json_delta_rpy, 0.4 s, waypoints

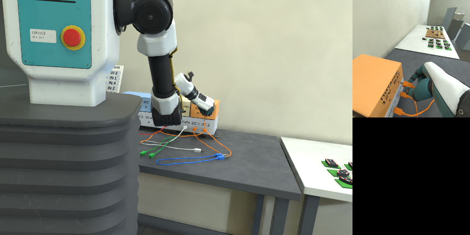R 561 -433 148, 54 -18 -82, -31 -95 1, 4, tips 17 34 124, 16 60 125, 7 45 62, -10 43 56, -22 42 50. Base. Camera -620 -225 395, 97 -5 -23, -4 -100 6

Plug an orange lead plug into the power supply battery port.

{"arm": {"position": {"x": 10.2, "y": -3.6, "z": -0.8}, "rotation": {"roll": 0.3, "pitch": 1.2, "yaw": -0.5}, "grip": 0.00, "thumb": {"thumb_x": 1.0, "thumb_y": 12.0, "thumb_z": -4.0}, "index": {"index_x": 2.0, "index_y": -11.0, "index_z": -4.0}, "middle": {"middle_x": 0.0, "middle_y": 0.1, "middle_z": 0.0}, "ring": {"ring_x": -0.2, "ring_y": -0.6, "ring_z": 0.6}, "little": {"little_x": 0.5, "little_y": 0.0, "little_z": 0.4}}}
